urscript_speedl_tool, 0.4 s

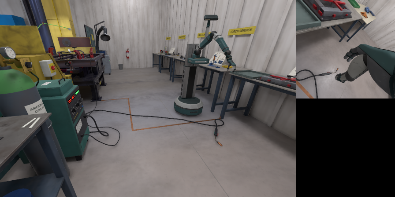R 1115 345 1672, 0 99 15, 37 14 -92, 60, tips 15 9 125, 21 85 125, 4 84 125. Base. Camera 1296, 0 41 91, 100 0 0

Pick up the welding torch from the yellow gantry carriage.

speedl(in_tool([-0.226, -0.027, 0.066, 0.10, -0.25, -0.09]), a=5)
rq_move(95)
set_thumb([0.000, 0.000, 0.000])
set_index([0.000, 0.000, 0.000])
set_middle([0.000, 0.000, 0.000])
set_base([0.000, 0.000, 0.000])
